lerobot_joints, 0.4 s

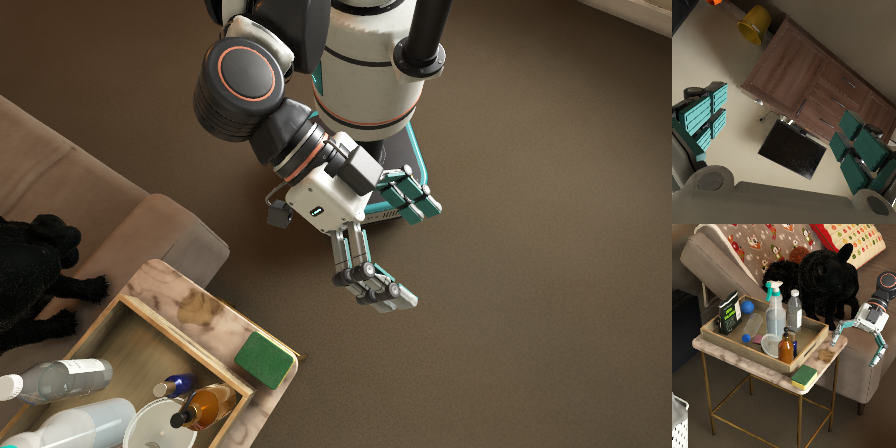R joints -60 27 153 59 76 76, 115 561 916, -60 63 -50, -54 -77 -32, 120. Torso joints 10. Camera 223 634 1294, -7 -33 -94, -98 21 0
{"j1.pos": -59.6, "j2.pos": 27.4, "j3.pos": 153.4, "j4.pos": 59.1, "j5.pos": 76.0, "j6.pos": 76.1, "grip.pos": 100, "t1.pos": 9.5}

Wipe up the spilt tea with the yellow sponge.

{"j1.pos": -58.9, "j2.pos": 30.4, "j3.pos": 147.8, "j4.pos": 43.9, "j5.pos": 79.1, "j6.pos": 61.8, "grip.pos": 100, "t1.pos": 9.4}
